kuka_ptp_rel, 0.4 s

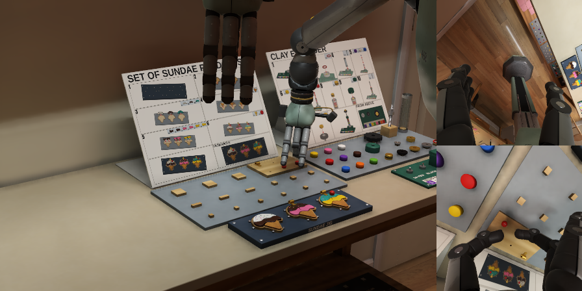R joints 38 90 -83 72 -47 15 -2, 271 -710 50, 0 4 -100, 20 98 4, 16, tips 0 -18 129, 23 101 131, 0 16 130, -23 99 132. L joints 153 32 -127 114 -72 47 -108, 449 185 507, 0 0 -100, 0 -100 0, 126, tips 0 76 145, 23 -74 147, 0 -74 147, -23 -74 147. Torso joints 811. Base. Camera 434 1120 765, 3 -93 -36, -100 -4 4

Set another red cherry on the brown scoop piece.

R: PTP_REL {A1 -0.42, A2 -1.40, A3 -0.19, A4 -2.80, A5 0.33, A6 1.14, A7 -1.49}
R: GRIP(16.4)
